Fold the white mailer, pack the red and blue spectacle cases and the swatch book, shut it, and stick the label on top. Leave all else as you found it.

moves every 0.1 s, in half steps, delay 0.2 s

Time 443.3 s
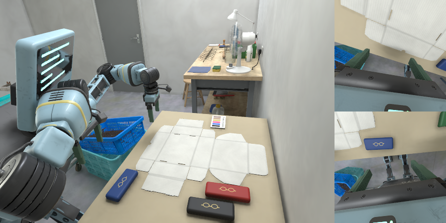C526 R428597394500600500482500402110e434559318 L475619491500600499481499402110e411570534

hold
R500496500e506506503 L500496500
R498484500e513510508 L500484500e496480498
R498470502e515506512 L500470500e494462497
R500460502e512496514 L500458500e493450495
R500448500e508488515 L500446500500500498500e493446495
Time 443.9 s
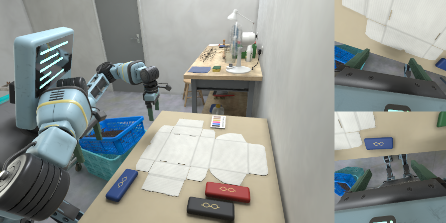C526 R427594394500600500482500402110e436560320 L475616491500600499481499402110e411566534

R500452498e505482511 L498450500e495450495
R500456500500500498500e503476510 L498456500e495450495
R500460500e501474508 L500460500e497450496
R500460500e499472506 L500460500e497452496
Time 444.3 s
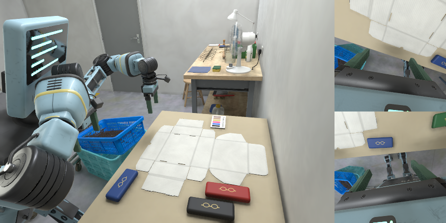C526 R427583394501600500482500402110e437557322 L475605491501600499481500402110e409554533

R500460500e499472506 L500460500e497454496
R498462500e499474508 L500462500e496456498
R498462500e499472508 L500460500e496454498
R500462500e497472506 L500460500e497450496
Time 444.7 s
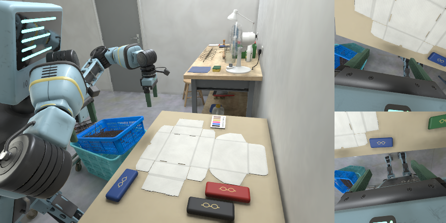C526 R427574394501600500482501402110e436551324 L475596491501600500481500402110e409544532

R502462500e497474506 L500462500e498450496
R502468500e497476506 L500470500e500452496
R502480500500500502500e500486504 L502482500500500502500e502460496
R502496498e502504504 L502498500e504480497
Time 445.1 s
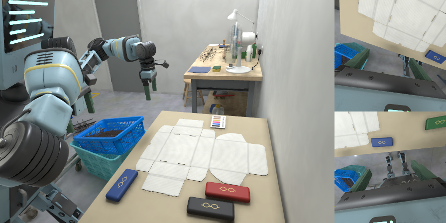C526 R427566394501600501482501402110e436545325 L475588491501600500481500402110e408533531

hold
hold
hold
hold
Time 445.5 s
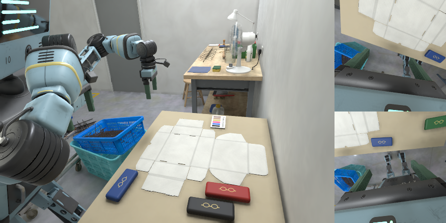C526 R428566393500600500482500402110e436546325 L475588491500600500481500402110e409531531

R500500500
B500502500
B500505499
B500509499
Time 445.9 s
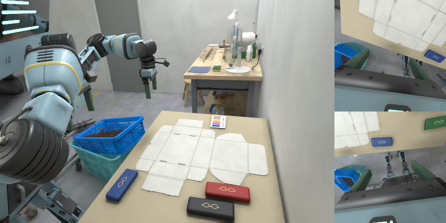C526 R428566394500600500482501402110e436546325 L475588491500600500481500402110e409531531

B500512498
B500516498
B500519497
B500522497
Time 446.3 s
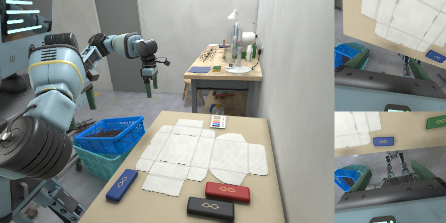C526 R428566398500600501482501402110e437546330 L477588495500600500480500402110e410531536

B500524497
B500527497
B500530496
B500532495
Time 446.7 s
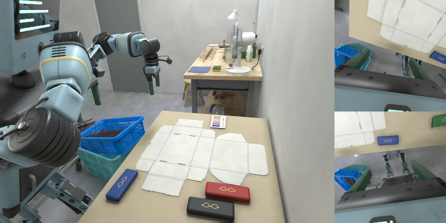C526 R430566408500600501481501402110e438546339 L479588504500600500479500402110e413531545

B500534495
B500535495
B500537495
B500538495
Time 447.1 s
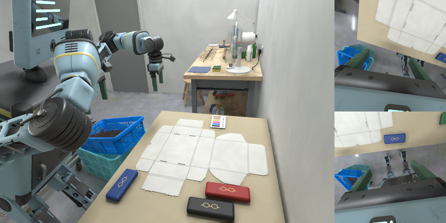C526 R433566421500600500479501402110e440546352 L484588517500600500478500402110e418531559

B500539495
B500538495
B500539495
B500539495
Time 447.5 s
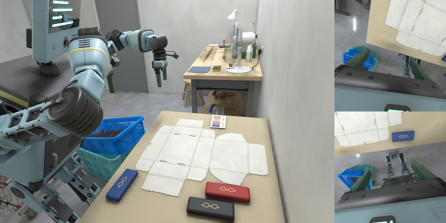C526 R437566436500600500478500403110e442546367 L489588531500600499477500403110e424531574

B500539495
B500537495
B500536495
B500535495
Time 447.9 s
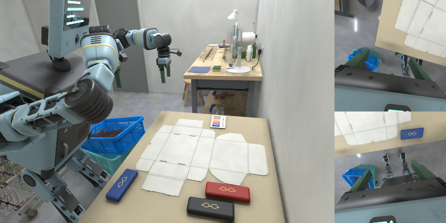C526 R441566452500600500476500403110e445546382 L494588546500600499475500403110e430531590

B500534495
B500532496
B500529496
B500526496
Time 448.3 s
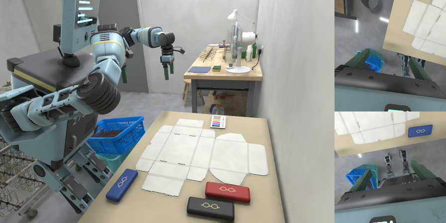C526 R444566465500600500475500403110e448546396 L499588558500600499474500404110e435531603

B500524496
B500522497
B500519498
B500515498
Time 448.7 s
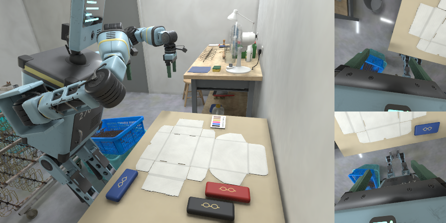C526 R447566474500600500474500403110e449546405 L503588567500600499473500404110e439531613

B500511498
B500508499
B500505500
hold
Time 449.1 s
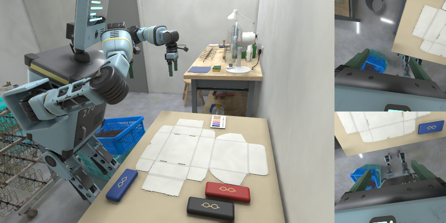C526 R448566479500600500473500404110e451546410 L504588571500600499472500404110e442531617

hold
hold
E498504
E488524
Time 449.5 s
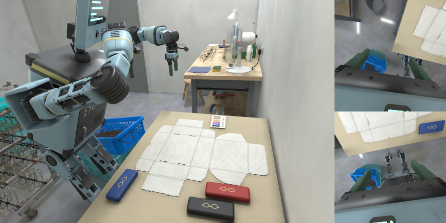C526 R448566479500600500473500404110e451546410 L504588572500600500472500404110e442531618

E472554
E458583
E451596
E456587
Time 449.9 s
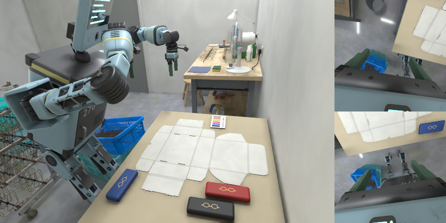C526 R448566480500600500473500404110e451546410 L504588572500600499472500404110e442531618

E470558
hold
hold
hold
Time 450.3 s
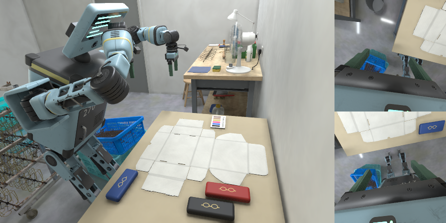C526 R448566479500600500473500404110e451546410 L504588572500600499472500404110e442531618

hold
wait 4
R497500503503502503500
R495502507508504506500
R492502512510506508500
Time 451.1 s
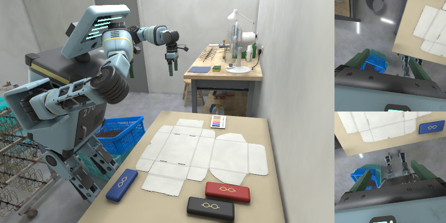C526 R448566480499600501473501404110e451546410 L504588572500600499472500404110e442531618

R489502515513508511500e499508488
R486500518518510516500
R484498520521512520500
R483496524524516523500e500522484
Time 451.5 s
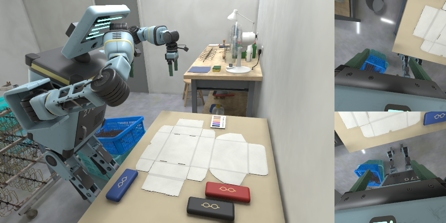C526 R446566483491599511467508406110e451548408 L504588572500600499472500404110e442531618

R479492527527518527500e500526480
R478486530530520532500e500532480
R478478532531522536500e500536482
R482468531532526540500e497534476
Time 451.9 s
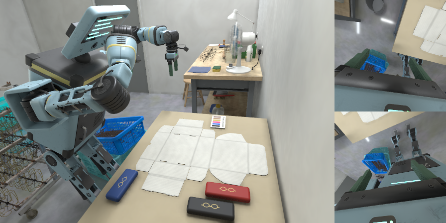C526 R441564489474591532452517414110e451554405 L504588572500600499472500404110e442531618

R484462530533528546500e496542474
R488452529534530552500e494542475
R495442524536530558500e492546473
R504432518534530562500e490546472
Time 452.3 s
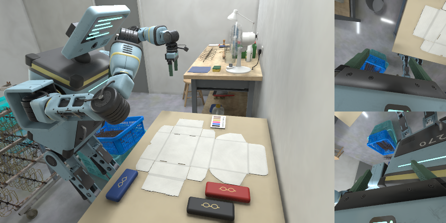C526 R438556495457568559430516431110e450562400 L504588572500600499472500404110e442531618

R511428514533530564500e488544474
R514424515531526565500e489534478
R510426518527518566500e493520485
R510432524523514567500e493508487
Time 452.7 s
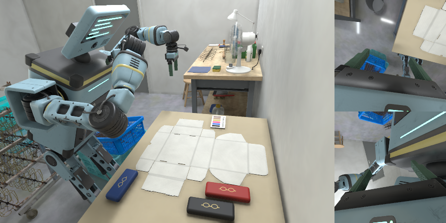C526 R439540499449527582414493449110e448571394 L504588572500600499472500404110e442530618

R513434530519514565500e496498493
R525440529517514566500e496496493
R541450526514516571500e496496493
R557460524510520574500e496496493
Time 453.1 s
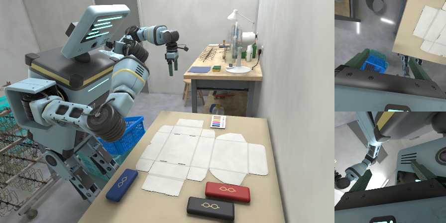C526 R443526504454490588422458454110e447571393 L504588572500600499472500404110e442530618

R573476525506524574500e496496491
R585492522503526575500e496494493
R592510518501526576500e496494493
R598532515497528579500
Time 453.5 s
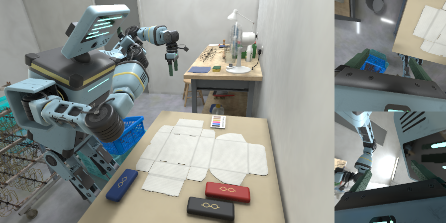C526 R458520510482467593449422462110e446569391 L504588572500600499472500404110e442530618

R603552510493532577500
R599572502488534576500
R593592495487534577500e496492491
R583610487484534575500e497496495
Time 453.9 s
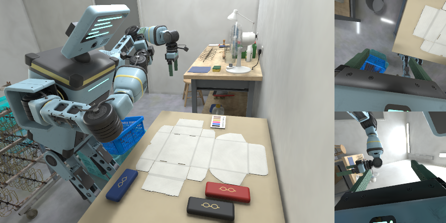C526 R479530512522473594494404473110e446568390 L504588572500600499472500404110e442530618

R569626480479534572500e496496493
R555632469477536569500e496492493
R540640460474536567500e496492493
R524638452471534564500e497490495
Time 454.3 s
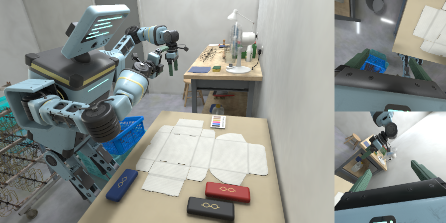C526 R495557508552507585541411482110e445567388 L504588572500600499472500404110e442531618

R506636445471532562500
R490632439470532558500
R479624433467530555500
R468614431467528553500
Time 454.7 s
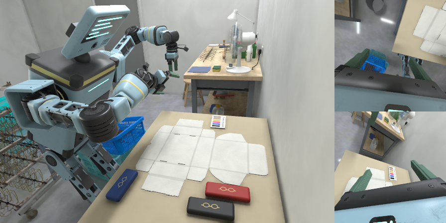C526 R497586496558549565574435484110e444566387 L504588572500600499472500404110e442531618

R459600429468526548500
R453588429469524544500
R450576431470522540500
R449562436471518537500
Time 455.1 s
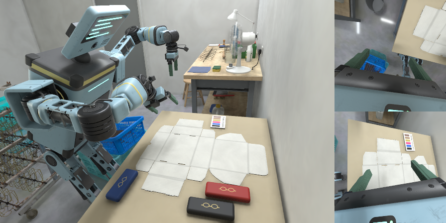C526 R489609481544581539590461480110e443564385 L504588572500600499472500404110e442531618

R448550440473516535500
R450542444474514530500
R454532449475512526500
R459524454479510523500
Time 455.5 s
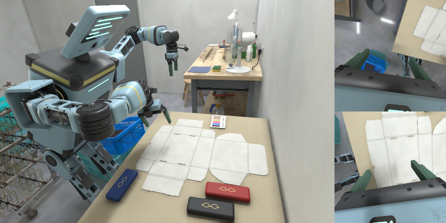C526 R478621468525595517595480474110e442564384 L504588572500600499472500404110e442531618

R463518463482508518500
R471514470485506516500
R476510477489504513500
R484506483492504508500
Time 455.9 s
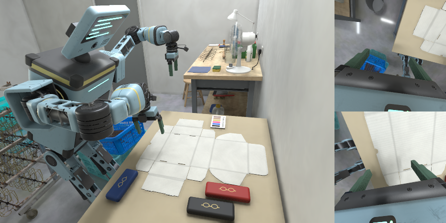C526 R470625459511599502595490471110e442563384 L504588572500600499472500404110e442531618

R492502490
R497500497498500502500
hold
hold
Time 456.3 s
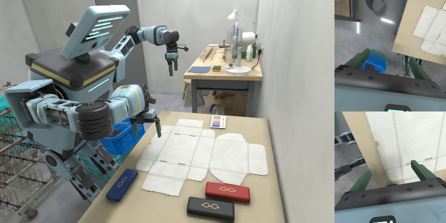C526 R467626457507600498595493469110e442563384 L504588572500600499472500404110e442531618

R500502500
hold
hold
L500502502498498500500
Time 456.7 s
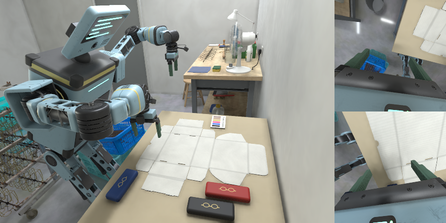C526 R467626457507600498595493470110e442563384 L504588572500600499472500404110e442531618

L499504506496498499500
L498506511494496499500
L499508513492494500500e489516515
L499510513489494498500e485518516
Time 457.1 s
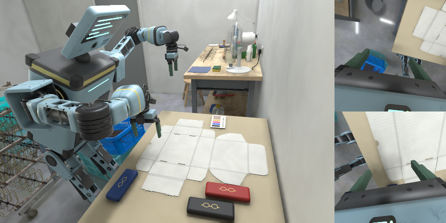C526 R467626457507600498595493470110e442563384 L504588573501600497474497404110e441533620

L498514511487494499500e484528520
L498518511485492499500e486534520
R500498500 L500520510484492500500e484542522
L499524504482494500500e487552523
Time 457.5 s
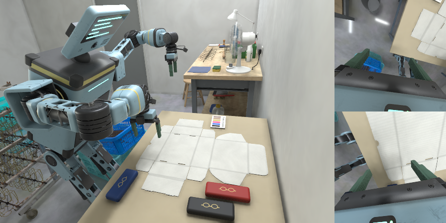C526 R467626457507600498595493469110e442563384 L504591576502599488479488403110e437539624

L502526498479494499500e490556521
L504530489479494499500e492558518
L504534481477496499500
L506534470475500499500e504570509
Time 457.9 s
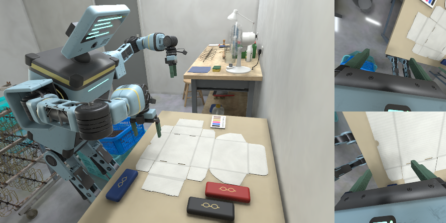C526 R467626457507600498595493470110e442563384 L504597576504596473484474405110e435551628

L507534457473502500500e513572503
L510530446473504500500
L511526432475508499500e528572490
L511524420476510501500e537576481
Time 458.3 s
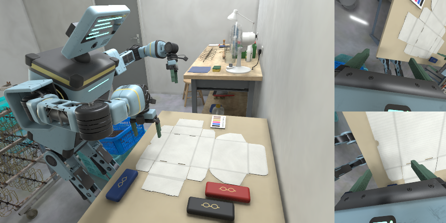C526 R467626457507600498595493470110e442563384 L506604567504589454483456412110e437566629

L510520408476514501500e549568471
L510516399478516501500e553562463
L508512392482516500500e560552456
L507514386488516503500e569548443
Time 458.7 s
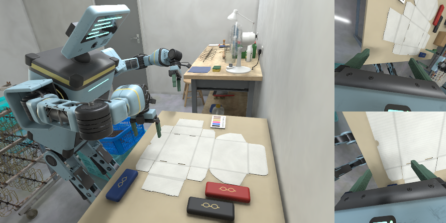C526 R467626457507600498595493470110e442563384 L508609547497579439475441423110e447581623

L505518384495516507500e575542432
L504522388502514510500e576530426
L503526395510510510500e572520420
L501528403516508509500e567512417
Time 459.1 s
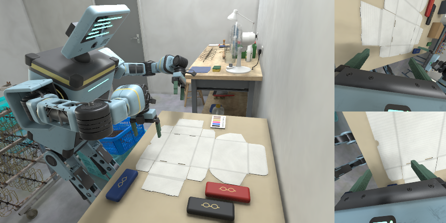C526 R467626457507600498595493470110e442563384 L509613523486576437470436429110e463590609

L500528410522506507500e563502414
L500530418528502504500e558496413
L499526424531500501500e551488415
L499522433530500497500e545482416
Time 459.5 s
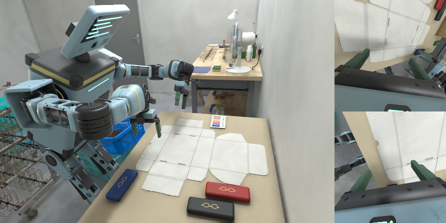C526 R467626457506600498595493469110e442563384 L509619502479584451470446421110e477591590

L499516439529500493500e537478418
L500514445531500491500e531476421
L501508451528498490500e526470426
L503508458526496488500e520472434
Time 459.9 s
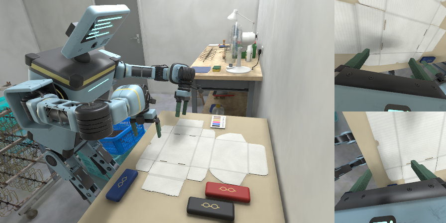C526 R467626457507600498595493470110e442563384 L509623489481594471468467411110e486586572

L504502464524498486500e515472439
L504500470522498487500e512472444
L504498474519496485500
L504496481515496486500
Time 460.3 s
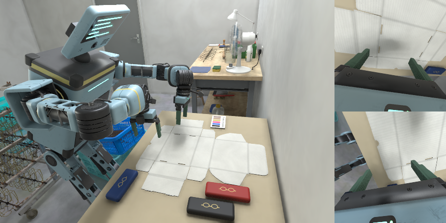C526 R467626457506600498595493470110e442563384 L509624480490599489468487406110e489580558

L503496485512498489500
L504496489508498492500
L502498491505500495500
hold
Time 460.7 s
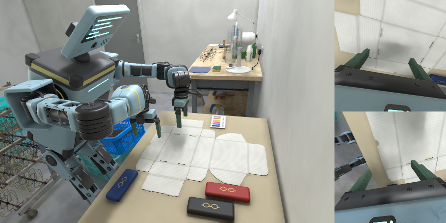C526 R467626457507600498595493470110e442563384 L510624477499600499469499405110e490577551

hold
hold
R504542518500500500485 L503532495500500500497e499508496
R507582533500500500470 L508566490500498500493e496524491
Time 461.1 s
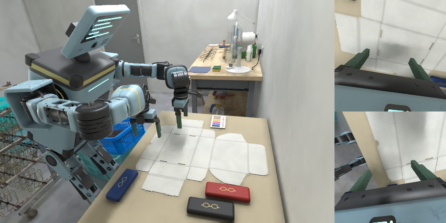C526 R467626457507600498595493470110e442563384 L510623476500600500469500405110e490577550

R509600539500500502500 L512582489e495536487
R510592537 L512578489500500500490
R505572523 L510578490
R502544508 L510572490
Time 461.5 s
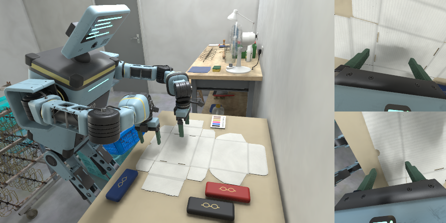C526 R469645464505600498595494469080e447574392 L512639474500600500470500405110e489583547

R500522500 L505558493
L502542498
R500516498 L502532500
L502534502
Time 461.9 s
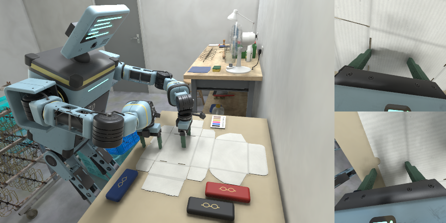C526 R469649465504600499595495469080e447577393 L513651473500600500469500405099e487590545

L502536502
L502536502502498502500
hold
hold
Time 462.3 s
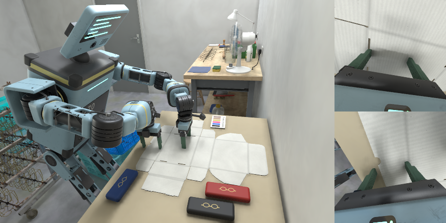C526 R469649465505600499595495469079e447577393 L513651473500600499469499405099e487590545

R509512494 L501536504
R516510490 L497536507
R523506485 L496536509
R531502481 L494536510
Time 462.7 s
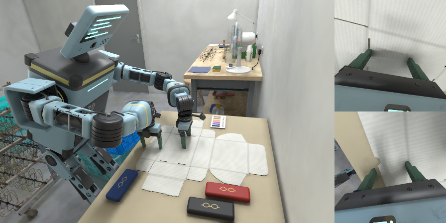C526 R470649465503600500595497469082e447578393 L513651473500600499469499405099e487590545

R525502484
hold
L494536510
hold
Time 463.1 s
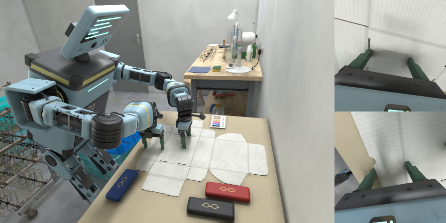C526 R472649464504600500595496469082e446578393 L513651473501600499469499405099e487590545

hold
R517502492
R519502494
R519498494
R517492494
R517488494
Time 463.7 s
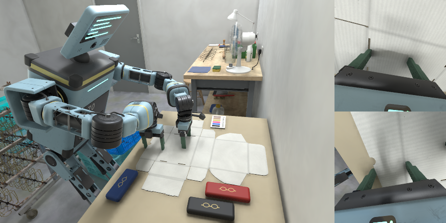C526 R472649464503600499595497470083e447578393 L513651473501600499469499405099e487590545

R517484494
R519478494
R521472493
R521470495
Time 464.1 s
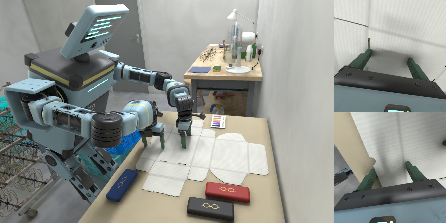C526 R473647463504600499595496470083e447576393 L513651473501600499470499405099e487590545

R523472495
R521480495
hold
hold
